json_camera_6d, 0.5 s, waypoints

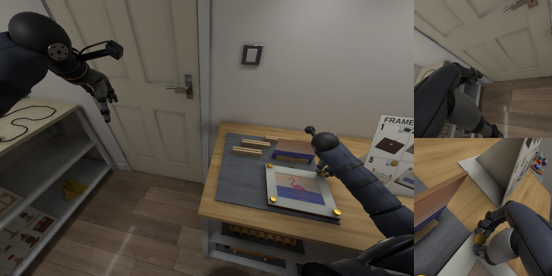R 484 148 646, 0 74 67, 100 -4 4, 14, tips 15 31 124, 24 59 126, 6 60 125, -10 43 56, -22 41 51. L -294 -92 471, 0 75 67, 29 64 -72, 96, tips 15 12 123, 21 -106 124, 4 -106 125, -13 -107 122, -28 -104 102. Base. Camera 585, 0 -75 -66
{"right": {"position": [0.484, 0.148, 0.646], "rotation": [-0.059, -0.667, 0.743, 0.998, -0.039, 0.044], "gripper": 0.014, "thumb": [0.015, 0.031, 0.124], "index": [0.024, 0.059, 0.126], "middle": [0.006, 0.060, 0.125], "ring": [-0.010, 0.043, 0.056], "little": [-0.022, 0.041, 0.051]}, "left": {"position": [-0.294, -0.092, 0.471], "rotation": [0.958, -0.191, 0.214, 0.287, 0.637, -0.715], "gripper": 0.096, "thumb": [0.015, 0.012, 0.123], "index": [0.021, -0.106, 0.124], "middle": [0.004, -0.106, 0.125], "ring": [-0.013, -0.107, 0.122], "little": [-0.028, -0.104, 0.102]}, "base": [0.000, 0.000, 0.000]}

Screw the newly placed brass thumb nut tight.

{"right": {"position": [0.484, 0.146, 0.646], "rotation": [-0.443, -0.597, 0.669, 0.896, -0.295, 0.331], "gripper": 0.023, "thumb": [0.014, 0.027, 0.124], "index": [0.025, 0.064, 0.126], "middle": [0.007, 0.066, 0.125], "ring": [-0.010, 0.043, 0.056], "little": [-0.021, 0.041, 0.052]}, "left": {"position": [-0.294, -0.092, 0.471], "rotation": [0.958, -0.191, 0.214, 0.287, 0.637, -0.715], "gripper": 0.096, "thumb": [0.015, 0.012, 0.123], "index": [0.021, -0.106, 0.124], "middle": [0.004, -0.106, 0.125], "ring": [-0.013, -0.107, 0.122], "little": [-0.028, -0.104, 0.102]}, "base": [0.000, 0.000, 0.000]}
